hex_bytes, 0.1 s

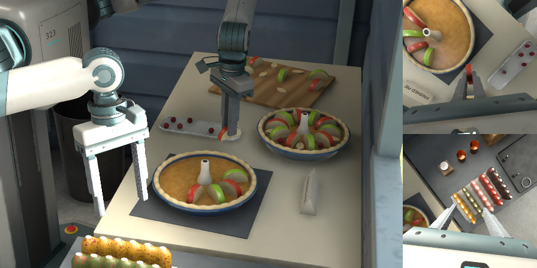R -143 740 1009, 10 99 -14, -82 0 -57, 80. L 84 858 1493, -1 100 1, -53 -1 84, 15. Base. Camera 958, 1 51 86, 100 -1 0

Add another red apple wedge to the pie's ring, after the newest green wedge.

8008008008008008005FA89C7117F67F07ED827E59800800800
